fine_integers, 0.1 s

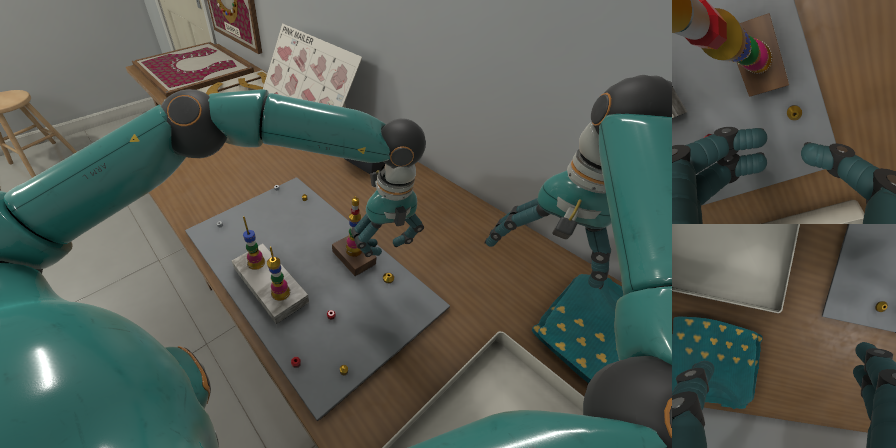R 596 -343 224, 0 1 -100, 0 100 1, 126, tips 0 -75 146, 12 74 147, -12 74 147. L 555 -102 119, 0 1 -100, 79 -62 -1, 27, tips 0 23 129, 12 -22 131, -12 -21 131. Base. Camera 135 -301 642, 56 43 -71, 59 -80 -2
59557,-34317,22369,1,31415,197,12610,0,-7490,14558,1152,7364,14674,-1152,7364,14674,55482,-10161,11883,-28150,-13656,-24,2719,0,2277,12944,1151,-2160,13090,-1151,-2146,13066,0,0,0

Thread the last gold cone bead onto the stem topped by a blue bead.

59539,-34300,22387,0,31416,210,12610,0,-7487,14559,1152,7361,14675,-1152,7361,14675,56657,-11101,7228,-27961,-14120,-88,2696,0,2366,12949,1151,-2170,13083,-1152,-2155,13059,-1,0,0
